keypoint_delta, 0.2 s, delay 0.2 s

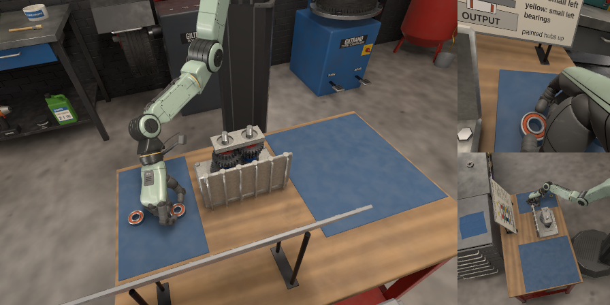R -186 657 422, 34 94 -5, -18 1 -98, 24, tips 22 26 129, 22 85 131, 8 53 85, -13 48 76. Base. Camera 666, -4 70 71, 100 6 0

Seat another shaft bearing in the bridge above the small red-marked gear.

R500487501497501486502501515t501511496i502490496m500500493r500501495 B500500500
